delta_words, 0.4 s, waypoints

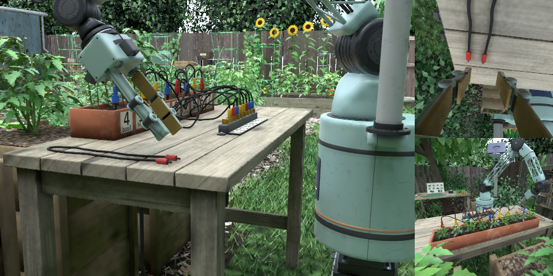R -96 148 964, 62 75 -22, 37 -3 93, 58. Camera 228, 0 18 98, 100 -1 0

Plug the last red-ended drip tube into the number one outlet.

R right 1 down 18 near 2 tipnear 3 cw 2 tipright 3
